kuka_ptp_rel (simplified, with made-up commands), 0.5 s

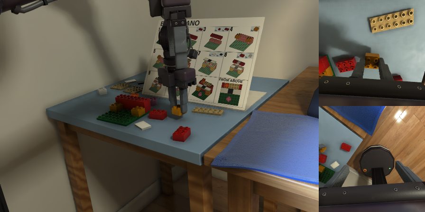R joints 4 -3 -42 99 2 -105 41, 373 44 1010, 0 0 -100, 0 -100 0, 110. L joints 42 47 -90 71 -44 -18 -33, 393 308 800, 0 0 -100, 65 -76 0, 30. Torso joints 945. Base. Camera 314 -541 1129, 2 94 -35, 99 -6 -9

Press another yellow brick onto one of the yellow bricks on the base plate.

R: PTP_REL {A1 0.01, A2 -0.08, A3 0.25, A4 -0.11, A5 -0.04, A6 0.03, A7 -0.20}
L: PTP_REL {A1 -7.56, A2 19.64, A3 0.57, A4 22.58, A5 6.51, A6 -4.59, A7 7.93}
L: GRIP(0.5)
